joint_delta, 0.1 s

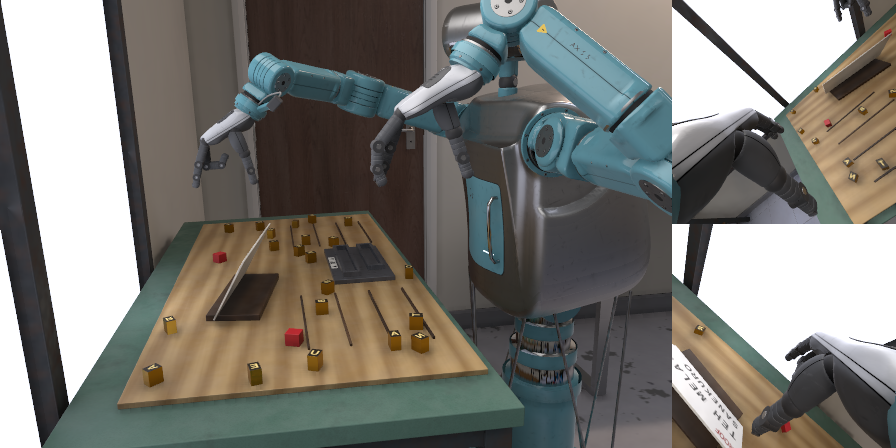R joints 120 -5 -97 43 81 -73 50, 682 20 228, 0 0 -100, 100 2 0, 66, tips 15 -9 124, 16 102 125, 6 43 75. L joints 24 87 34 122 93 -100 31, 389 412 283, 0 0 -100, -100 0 0, 96, tips 15 12 123, 21 -106 124, 4 -106 125. Torso joints 228. Base. Camera 587 1141 401, -10 -97 -24, -99 12 -4

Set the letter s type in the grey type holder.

R502602497702478512564483t500513500i500487500m500500500 L500499500500500499500500 B500500500
